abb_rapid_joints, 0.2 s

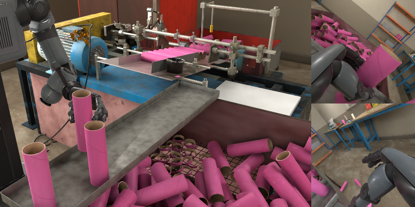R joints -58 21 27 144 -134 27 -109, 369 -331 372, 76 47 -45, 49 -87 -8, 96, tips 17 -13 122, 29 106 123, 6 107 125, -18 107 121. L joints 5 18 -38 112 -33 -44 131, 588 22 380, 62 -73 -30, -76 -66 2, 46, tips 16 -11 124, 26 -73 125, 6 -74 124, -15 -73 121. Torso joints 528. Base. Camera 1272 -493 847, -57 69 -45, 77 63 -1
T_ROB_R: MoveAbsJ [-58.3,20.6,26.7,143.8,-133.5,26.8,-109.1], vmax, fine, tool0;
T_ROB_R: g_MoveTo 96.0;
T_ROB_R: Set_thumb [16.8,-12.7,121.9];
T_ROB_R: Set_index [29.1,106.0,123.5];
T_ROB_R: Set_middle [5.6,107.0,124.6];
T_ROB_R: Set_ring [-18.0,106.8,121.1];
T_ROB_L: MoveAbsJ [4.9,17.5,-38.4,112.3,-33.0,-44.1,130.7], vmax, fine, tool0;
T_ROB_L: g_MoveTo 45.6;
T_ROB_L: Set_thumb [16.3,-11.3,123.6];
T_ROB_L: Set_index [25.9,-72.7,124.8];
T_ROB_L: Set_middle [5.6,-74.0,124.3];
T_ROB_L: Set_ring [-14.9,-72.8,121.2];
Set_torso [527.8];
Set_base [0.0,0.0,0.0];

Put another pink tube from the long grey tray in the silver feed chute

T_ROB_L: MoveAbsJ [7.3,22.2,-34.4,117.4,-22.0,-52.7,124.4], vmax, fine, tool0;
T_ROB_L: g_MoveTo 30.9;
T_ROB_L: Set_thumb [17.9,-28.5,121.7];
T_ROB_L: Set_index [24.9,-64.0,123.2];
T_ROB_L: Set_middle [5.6,-69.7,123.4];
T_ROB_L: Set_ring [-14.9,-68.8,120.7];
